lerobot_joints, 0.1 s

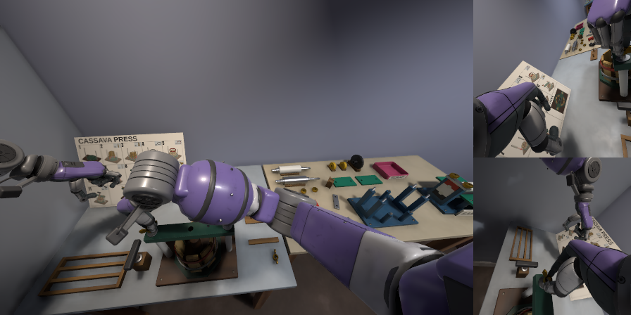R joints 67 6 -60 111 36 -93 30, 388 133 217, -5 -3 -100, 66 75 -5, 5, tips 15 32 125, 16 59 126, 6 44 68, -10 41 60. L joints 94 58 -82 76 112 -58 -52, 551 280 202, 0 0 -100, -50 87 0, 21, tips 17 -22 106, 17 -72 108, 6 -44 74, -10 -40 66. Torso joints 485. Base. Camera 138 -25 606, 73 -22 -65, -29 -96 0
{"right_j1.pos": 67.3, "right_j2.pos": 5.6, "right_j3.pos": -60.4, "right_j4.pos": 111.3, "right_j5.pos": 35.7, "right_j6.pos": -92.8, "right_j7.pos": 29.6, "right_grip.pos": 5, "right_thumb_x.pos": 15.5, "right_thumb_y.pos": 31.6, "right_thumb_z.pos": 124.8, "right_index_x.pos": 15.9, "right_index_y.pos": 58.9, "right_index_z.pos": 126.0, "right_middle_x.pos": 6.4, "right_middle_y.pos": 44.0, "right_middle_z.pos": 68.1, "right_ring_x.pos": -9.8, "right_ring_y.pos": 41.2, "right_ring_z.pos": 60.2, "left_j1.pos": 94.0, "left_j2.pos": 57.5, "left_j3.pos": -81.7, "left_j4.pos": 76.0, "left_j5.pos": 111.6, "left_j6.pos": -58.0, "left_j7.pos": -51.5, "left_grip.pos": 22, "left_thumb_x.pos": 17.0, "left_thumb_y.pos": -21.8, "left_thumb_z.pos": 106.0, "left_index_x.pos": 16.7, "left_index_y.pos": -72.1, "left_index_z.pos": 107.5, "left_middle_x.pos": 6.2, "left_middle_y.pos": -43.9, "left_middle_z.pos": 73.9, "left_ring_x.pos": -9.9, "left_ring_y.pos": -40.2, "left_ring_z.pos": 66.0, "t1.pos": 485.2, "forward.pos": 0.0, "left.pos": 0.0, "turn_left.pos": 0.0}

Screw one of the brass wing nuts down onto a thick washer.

{"right_j1.pos": 66.8, "right_j2.pos": 5.8, "right_j3.pos": -60.8, "right_j4.pos": 111.1, "right_j5.pos": 35.2, "right_j6.pos": -92.1, "right_j7.pos": 29.4, "right_grip.pos": 0, "right_thumb_x.pos": 16.6, "right_thumb_y.pos": 37.4, "right_thumb_z.pos": 122.9, "right_index_x.pos": 16.0, "right_index_y.pos": 53.0, "right_index_z.pos": 123.9, "right_middle_x.pos": 6.4, "right_middle_y.pos": 43.9, "right_middle_z.pos": 67.8, "right_ring_x.pos": -9.8, "right_ring_y.pos": 40.8, "right_ring_z.pos": 60.6, "left_j1.pos": 94.0, "left_j2.pos": 57.5, "left_j3.pos": -81.7, "left_j4.pos": 76.0, "left_j5.pos": 111.6, "left_j6.pos": -58.0, "left_j7.pos": -51.5, "left_grip.pos": 22, "left_thumb_x.pos": 16.9, "left_thumb_y.pos": -21.8, "left_thumb_z.pos": 106.0, "left_index_x.pos": 16.6, "left_index_y.pos": -72.2, "left_index_z.pos": 107.5, "left_middle_x.pos": 6.2, "left_middle_y.pos": -43.9, "left_middle_z.pos": 74.0, "left_ring_x.pos": -9.9, "left_ring_y.pos": -40.1, "left_ring_z.pos": 65.5, "t1.pos": 485.2, "forward.pos": 0.0, "left.pos": 0.0, "turn_left.pos": 0.0}
